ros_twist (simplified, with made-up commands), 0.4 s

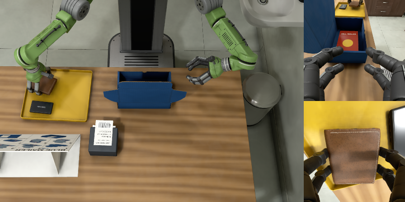R 477 -480 858, 0 0 -100, 94 -35 0, 82, tips 18 -50 147, 18 48 147, -18 47 147, -18 -50 147. L 479 204 972, 0 -88 -47, -100 0 -1, 40, tips 18 28 146, 18 -28 147, -18 -28 147, -18 28 147. Base. Camera 1232 -40 2399, -40 4 -92, 2 100 4

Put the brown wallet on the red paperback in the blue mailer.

right_twist: {linear: {x: 0.017, y: 0.173, z: 0.147}, angular: {x: -0.01, y: 0.00, z: 0.23}}
right_gripper: {position: 0.067}
right_thumb: {thumb_x: 0.000, thumb_y: 0.000, thumb_z: 0.000}
right_index: {index_x: 0.000, index_y: 0.000, index_z: 0.000}
right_middle: {middle_x: 0.000, middle_y: 0.000, middle_z: 0.000}
right_ring: {ring_x: 0.000, ring_y: 0.000, ring_z: 0.000}
left_twist: {linear: {x: -0.001, y: 0.000, z: 0.000}, angular: {x: 0.00, y: 0.00, z: 0.00}}
left_gripper: {position: 0.039}
left_thumb: {thumb_x: 0.000, thumb_y: 0.000, thumb_z: 0.000}
left_index: {index_x: 0.000, index_y: 0.000, index_z: 0.000}
left_middle: {middle_x: 0.000, middle_y: 0.000, middle_z: 0.000}
left_ring: {ring_x: 0.000, ring_y: 0.000, ring_z: 0.000}
cmd_vel: {linear: {x: 0.000, y: 0.000}, angular: {z: 0.000}}
